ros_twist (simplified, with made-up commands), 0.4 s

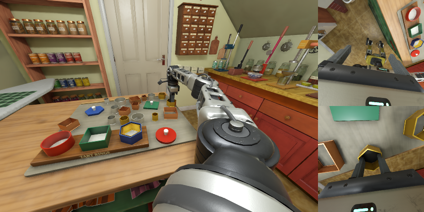R 353 -702 45, 1 -2 -100, 59 -81 2, 37. L 366 170 456, 0 0 -100, 0 -100 0, 110. Base. Head -59 30. Camera 86 -77 386, 44 -75 -49, -86 -51 0

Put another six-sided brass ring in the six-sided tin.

right_twist: {linear: {x: 0.000, y: 0.035, z: 0.126}, angular: {x: 0.01, y: -0.01, z: -0.05}}
right_gripper: {position: 0.038}
left_twist: {linear: {x: 0.000, y: 0.000, z: 0.000}, angular: {x: 0.00, y: 0.00, z: 0.00}}
left_gripper: {position: 0.110}
cmd_vel: {linear: {x: 0.000, y: 0.000}, angular: {z: 0.000}}
head: {pan: 0.00, tilt: 0.00}
